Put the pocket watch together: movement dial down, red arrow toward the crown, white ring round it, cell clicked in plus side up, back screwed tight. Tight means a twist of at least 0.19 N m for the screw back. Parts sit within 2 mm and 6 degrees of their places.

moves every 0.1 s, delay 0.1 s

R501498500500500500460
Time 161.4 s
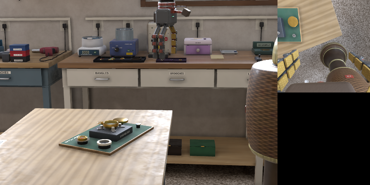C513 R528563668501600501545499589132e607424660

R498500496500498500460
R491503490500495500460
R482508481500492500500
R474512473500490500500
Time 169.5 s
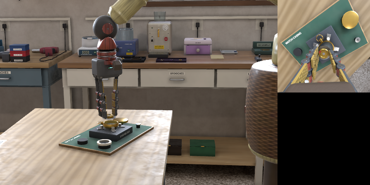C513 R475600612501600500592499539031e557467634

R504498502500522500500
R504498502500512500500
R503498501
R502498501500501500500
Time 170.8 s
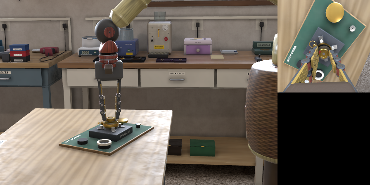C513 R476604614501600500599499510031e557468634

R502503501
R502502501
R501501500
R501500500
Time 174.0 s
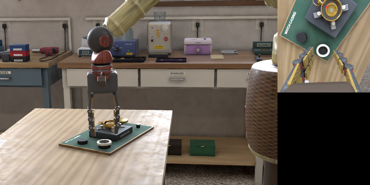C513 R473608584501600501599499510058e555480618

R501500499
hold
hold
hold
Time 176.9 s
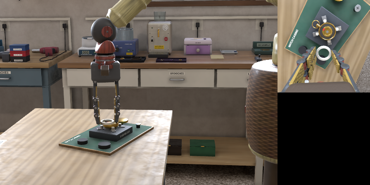C513 R474602601501600499599499510045e557471626

R505498532
R505498520
R504498510
R502498505
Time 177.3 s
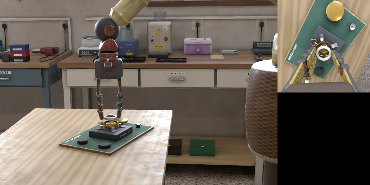C513 R476602613501600499599499510045e557467634

hold
hold
hold
R502502501
R502505501
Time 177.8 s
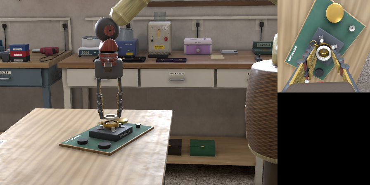C513 R476602614501600500599499510045e557467634

R502507501
R501505501
R501504501
R501502500
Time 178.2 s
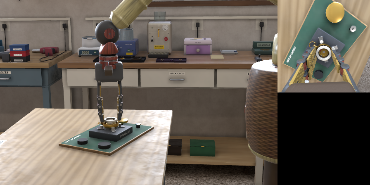C513 R476605614501600500599499510045e556469634

R501501500
R502500500
hold
R502499501
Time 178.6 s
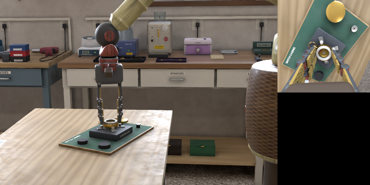C513 R476606614501600500599499510045e556470634

hold
hold
R501499501500500500510
R501499501500500500506
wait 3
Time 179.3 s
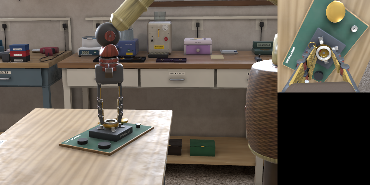C513 R476606614501600499599499510046e556470634

hold
R503494501500499500479
R506488503500497500500
R515485510500495500500
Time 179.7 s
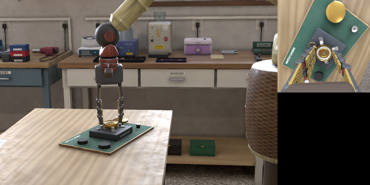C513 R476606614501600500599499510049e556470634

R525488520500492501500
R536494530500491500500
R541498535500490500500
R540504532500490500500
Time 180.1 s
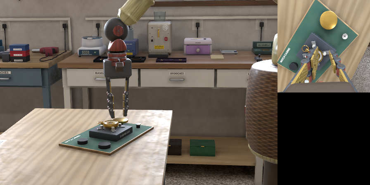C513 R485603621500600499598500520032e562462638

R534513527501490500500
R524516518501491499500
R514515511501492499500
R506509505500493500500
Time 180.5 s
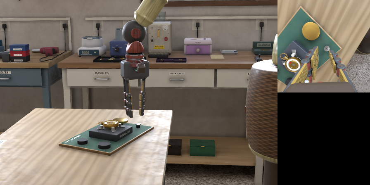C513 R498607632501600500594500533032e566457643

R504505502
R502500501500498500500
hold
hold
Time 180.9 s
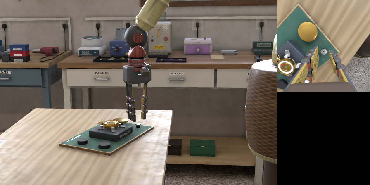C513 R500610633501600500592499539032e565458644

hold
R501503500
R502507500
R502509500
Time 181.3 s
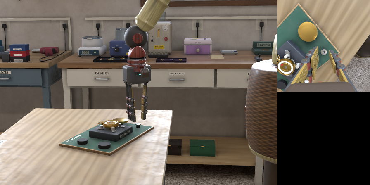C513 R500612633501600500592499540032e564460643

R501508500
R502506500
R502503500
R502500500
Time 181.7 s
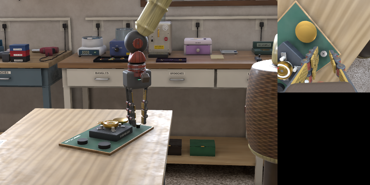C513 R500615633501600500592499540032e563462643

hold
R502499501500500500485
hold
hold
R501498500
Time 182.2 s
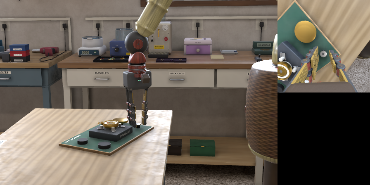C513 R500615633501600500592499540032e563462643

hold
hold
R501498500500500500496
hold
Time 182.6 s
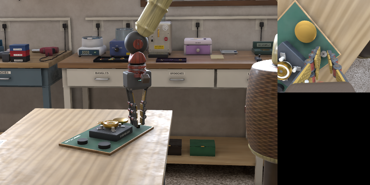C513 R500615633501600500592499540019e563462643

hold
hold
R502489501500498501500
R501480500500495501500
R498468498500489500500
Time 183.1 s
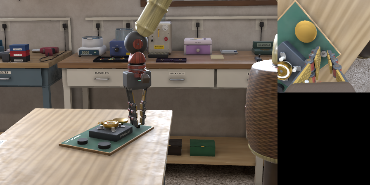C513 R500615633501600500591499540019e563461643

R494464494500482499500
R481469485500478500500
R471480476500478500500
R463491470500478500500
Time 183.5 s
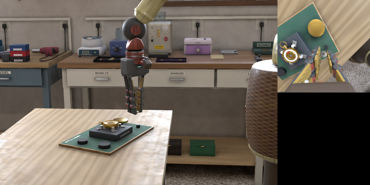C513 R496602630501600500581500559019e567455643

R462496469500478500500
R469499474500478501500
R476498479499478501500
R486497486499479501500
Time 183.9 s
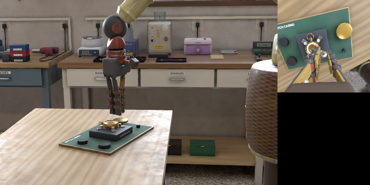C513 R481601618502600501559498581019e560463636

R491497492499482501500
R496498497500488501500
R498498498500494501500
hold
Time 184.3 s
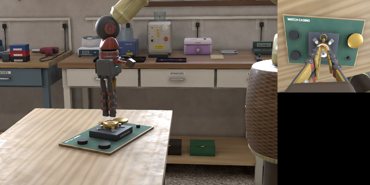C513 R476600614501600501537499593019e558467634

hold
hold
R501503501
R501507501
